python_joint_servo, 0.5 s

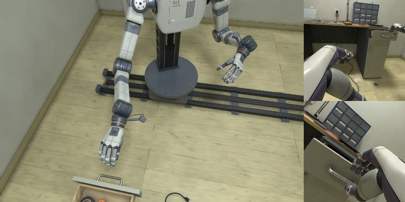R joints 33 29 -3 72 -14 -32 39, 756 -507 728, 62 -31 -72, 65 -31 69, 30, tips 15 24 124, 21 70 125, 4 70 126, -12 70 122, -28 72 109. L joints -6 17 8 126 72 -65 1, 442 126 718, 7 -78 -62, -90 23 -38, 96, tips 15 12 123, 21 -106 124, 4 -106 125, -13 -107 122, -28 -104 102. Torso joints 465. Base. Camera 1028 -382 1541, -53 10 -84, 25 97 -4
right.servo_j([0.580, 0.500, -0.059, 1.257, -0.237, -0.557, 0.678])
right.gripper.move(0.030)
right.move_thumb(0.015, 0.024, 0.124)
right.move_index(0.021, 0.070, 0.125)
right.move_middle(0.004, 0.070, 0.126)
right.move_ring(-0.012, 0.070, 0.122)
right.move_little(-0.028, 0.072, 0.109)
left.servo_j([-0.099, 0.298, 0.132, 2.198, 1.262, -1.131, 0.016])
left.gripper.move(0.096)
left.move_thumb(0.015, 0.012, 0.123)
left.move_index(0.021, -0.106, 0.124)
left.move_middle(0.004, -0.106, 0.125)
left.move_ring(-0.013, -0.107, 0.122)
left.move_little(-0.028, -0.104, 0.102)
torso.move(0.465)
base.move(0.000, 0.000, 0.000)

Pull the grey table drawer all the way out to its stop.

right.servo_j([0.723, 0.423, -0.035, 0.938, -0.373, -0.359, 0.718])
right.gripper.move(0.019)
right.move_thumb(0.015, 0.031, 0.123)
right.move_index(0.021, 0.066, 0.125)
right.move_middle(0.004, 0.067, 0.125)
right.move_ring(-0.012, 0.067, 0.122)
right.move_little(-0.028, 0.069, 0.109)
